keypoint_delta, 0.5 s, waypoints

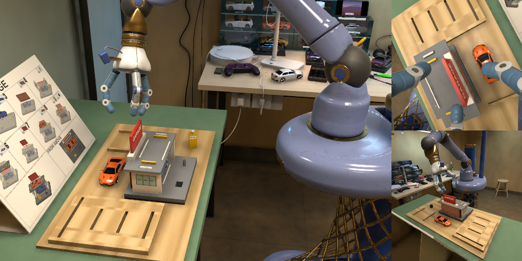R -161 480 967, -8 90 -42, -40 36 84, 70, tips 0 -44 147, 37 21 146, -37 22 147. Base. Camera 684, 0 49 87, 100 0 0

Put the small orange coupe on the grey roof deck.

R436566455539553588540493616t500497500i503502500m497502500 B500500500
